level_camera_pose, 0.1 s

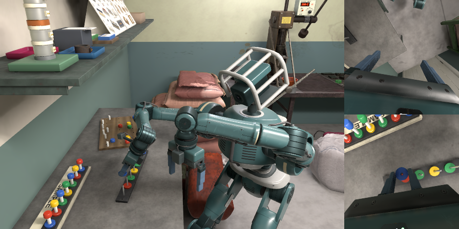R -208 657 926, -50 86 9, 16 -1 99, 33. L 40 520 691, 0 100 0, 70 0 -72, 110. Base. Camera 752, 0 40 92, 100 0 0
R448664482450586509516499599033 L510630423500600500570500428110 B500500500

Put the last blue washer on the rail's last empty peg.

R450664471449586508514499599029
